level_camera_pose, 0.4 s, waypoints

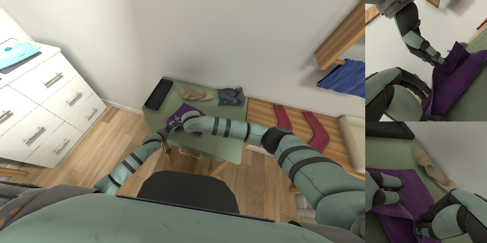R 44 580 345, 0 100 0, 24 0 97, 0, tips 12 35 105, 18 40 105, 4 39 106. L -28 609 348, 36 76 54, -50 64 -58, 40, tips 13 -13 105, 18 -65 105, 3 -66 105. Base. Camera 1401, -1 85 52, 100 1 0
R511645336500600500524500597000t500500500i500500500m500500500 L493652337536576554450564442040t500500500i500500500m500500500 B500500500

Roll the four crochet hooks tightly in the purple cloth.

Rt501514495i498493496m500494497 L495651340536576553449564442040
